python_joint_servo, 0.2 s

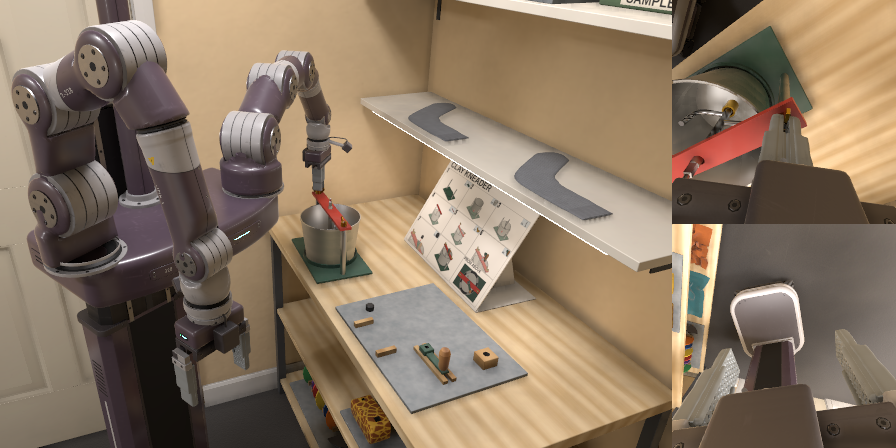R joints -10 4 49 112 0 15 9, 317 -144 260, 0 0 -100, 0 -100 0, 94. L joints 115 62 16 58 0 44 84, -162 658 191, 0 0 -100, -33 94 0, 3. Torso joints 866. Base. Camera 894 -563 882, -56 69 -45, 78 63 1
right.servo_j([-0.166, 0.066, 0.862, 1.953, 0.003, 0.262, 0.163])
right.gripper.move(0.094)
left.servo_j([2.015, 1.079, 0.271, 1.017, 0.001, 0.771, 1.465])
left.gripper.move(0.003)
torso.move(0.866)
base.move(0.000, 0.000, 0.000)

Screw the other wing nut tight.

right.servo_j([-0.165, 0.066, 0.862, 1.953, 0.003, 0.262, 0.162])
left.servo_j([2.014, 1.077, 0.273, 1.020, 0.002, 0.769, 1.465])
left.gripper.move(0.000)
